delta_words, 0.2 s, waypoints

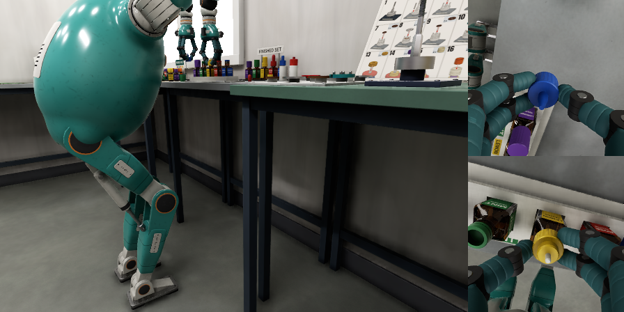R -101 -64 1284, 0 100 0, 80 0 -60, 20, tips 0 -19 145, 12 19 146, -12 17 146. L -226 -96 1472, 0 100 0, 65 0 76, 17, tips 0 17 144, 12 -17 146, -12 -17 146. Base. Camera 883, 0 28 96, 100 2 0

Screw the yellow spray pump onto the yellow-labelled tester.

R down 1 cw 5 open 11t500493500i500506501m500507500 L right 0 cw 1 close 14t500469483i500525488m500529485 B500500500
